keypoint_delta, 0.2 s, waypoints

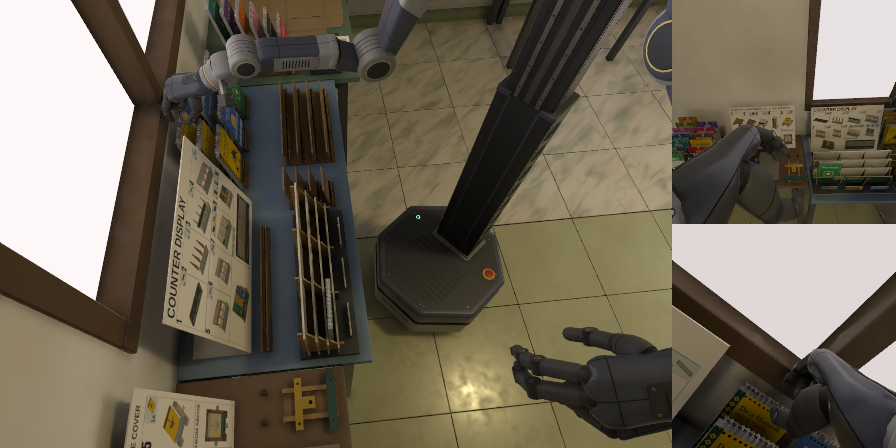R -385 723 700, -38 93 -4, -92 -38 -9, 10, tips 15 29 124, 15 65 125, 6 43 74, -10 40 66, -21 39 59. L 231 464 101, -29 83 48, 91 9 40, 57, tips 15 -11 124, 24 -82 125, 6 -83 125, -10 -40 66, -22 -39 60. Base. Camera 1750, -1 87 49, 100 1 0

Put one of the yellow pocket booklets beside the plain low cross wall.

R494517500501501499501501500t500500500i500500500m500500500r500500500l500500500 L500500500503501502495500498t500500500m500500500l500500500 B500500500
